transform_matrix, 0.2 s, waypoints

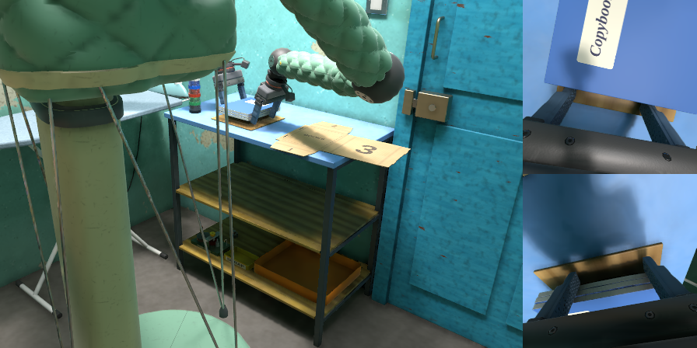R 536 400 716, -12 32 -94, -94 -34 1, 88. L 514 563 717, 12 -32 -94, -94 -34 0, 88. Base. Camera -290 -973 1215, 47 78 -40, 86 -51 2
right matrix: 0.313 -0.942 -0.120 0.536 -0.885 -0.335 0.323 0.400 -0.345 0.006 -0.939 0.716; gripper: 0.088
left matrix: 0.320 -0.940 0.117 0.514 -0.883 -0.340 -0.324 0.563 0.344 0.000 -0.939 0.717; gripper: 0.088
base: 0.000 0.000 0.000

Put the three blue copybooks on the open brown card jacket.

right matrix: 0.312 -0.941 -0.135 0.539 -0.865 -0.340 0.368 0.388 -0.392 0.002 -0.920 0.731
left matrix: 0.321 -0.938 0.131 0.519 -0.864 -0.346 -0.365 0.546 0.388 0.004 -0.922 0.731
